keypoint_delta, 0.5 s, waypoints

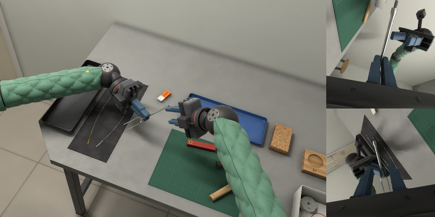R 100 850 660, -58 61 54, 31 77 -55, 31. L 18 883 679, 65 5 -76, 16 -99 6, 5. Camera 1018, 7 78 63, 100 -9 0

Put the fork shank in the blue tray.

R478517516496493499495495501 L500499500499507500501498501
